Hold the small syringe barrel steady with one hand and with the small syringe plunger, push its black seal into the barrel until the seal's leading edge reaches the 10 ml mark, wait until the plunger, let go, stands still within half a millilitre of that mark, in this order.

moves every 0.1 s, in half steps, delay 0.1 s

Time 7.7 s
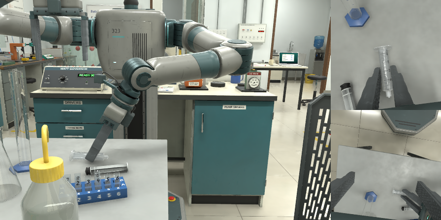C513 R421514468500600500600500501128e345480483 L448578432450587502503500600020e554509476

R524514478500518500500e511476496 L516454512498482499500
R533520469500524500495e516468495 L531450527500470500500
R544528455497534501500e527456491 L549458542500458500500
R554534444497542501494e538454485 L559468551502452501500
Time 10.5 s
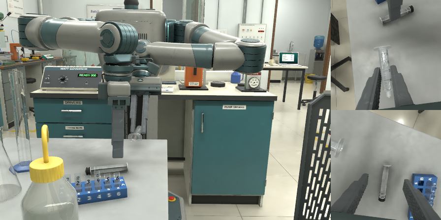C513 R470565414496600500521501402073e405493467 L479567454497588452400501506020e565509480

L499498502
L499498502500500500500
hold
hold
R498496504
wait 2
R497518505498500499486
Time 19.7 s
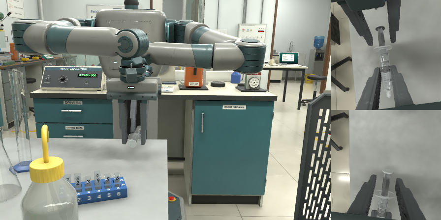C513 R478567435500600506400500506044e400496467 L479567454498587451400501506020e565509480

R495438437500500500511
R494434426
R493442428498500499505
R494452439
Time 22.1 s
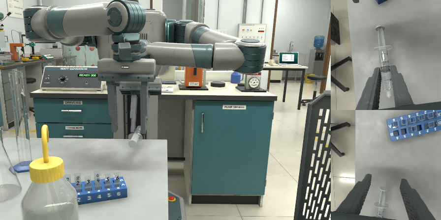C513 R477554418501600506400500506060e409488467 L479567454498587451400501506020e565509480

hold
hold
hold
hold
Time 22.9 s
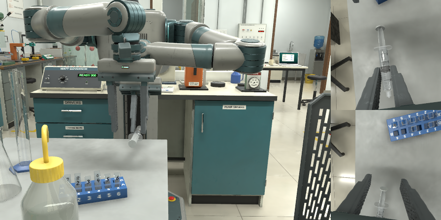C513 R477554418501600506400500506060e409488467 L479567454498587451400501506020e565509480

L494506472498500499500
L488520452496500498500
L486532442
L488542452496500498500
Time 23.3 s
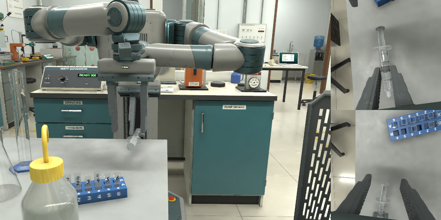C513 R477553418501600506400500506060e409488467 L478569450498587451400501506020e564509479

L493546470
L495540487
L499530497
L500520500
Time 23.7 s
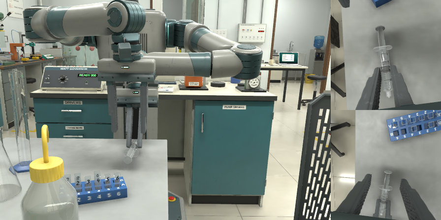C513 R477554418501600506400500506060e409488467 L477575444499587450400502506020e562513480

L499512502e497504501
L499508502
hold
hold
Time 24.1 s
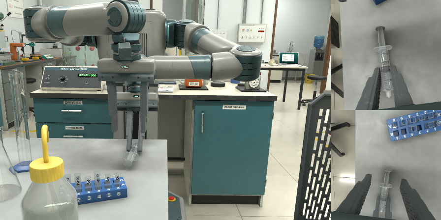C513 R477553418501600506400500506060e409488467 L477578444499587450400502506020e562514480

hold
L499498502
hold
L497498501
hold
hold
L496498503500500500518
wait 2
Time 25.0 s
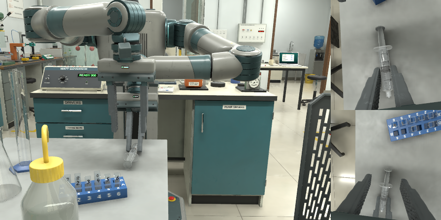C513 R477554418501600506400500506060e409488467 L477578444499587450400502506035e562514480

hold
L499486502498500499503
L499464502
L499430502500500500506
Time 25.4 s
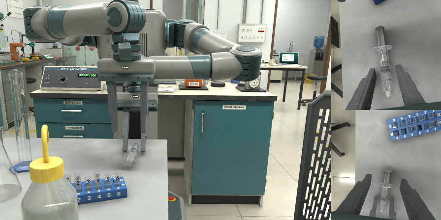C513 R477554418501600506400500506060e409488467 L477578444499587450400502506041e562514480

L497396501e502436487
L499382502500500500503e500424487
L499392502
L498420504
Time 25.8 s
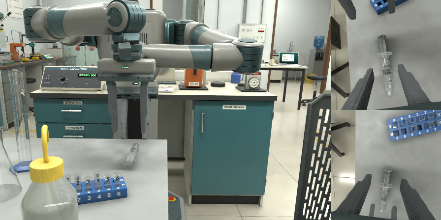C513 R477553418501600506400500506060e409488467 L477565444498586450400501506050e562507478

L499452502
L499476502
hold
hold
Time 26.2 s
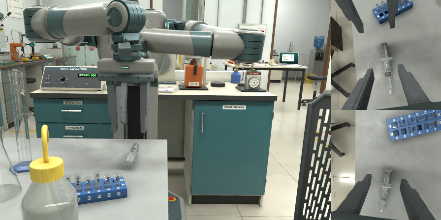C513 R477554418501600506400500506060e409488467 L477556444498586450400502506050e562500477

hold
hold
hold
hold
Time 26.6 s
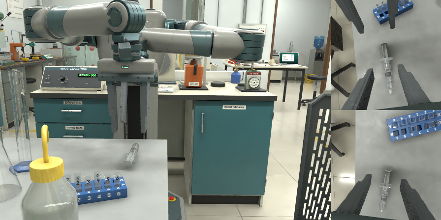C513 R477554418501600506400500506060e409488467 L477555444499586450400502506050e562500477

hold
hold
hold
hold
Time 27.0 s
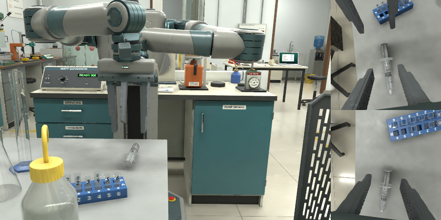C513 R477554418501600506400500506060e409488467 L477555444499586450400502506050e562500477

hold
hold
hold
hold
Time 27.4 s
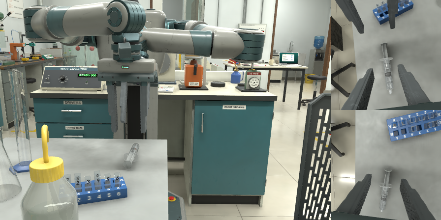C513 R477554418501600506400500506060e409488467 L477555444499586450400502506050e562500477

hold
hold
hold
hold
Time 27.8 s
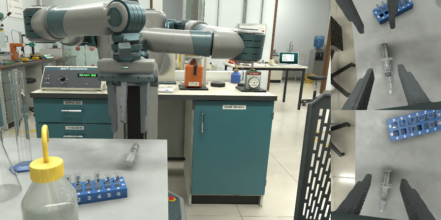C513 R477554418501600506400500506060e409488467 L477555444499586450400502506050e562500477

done
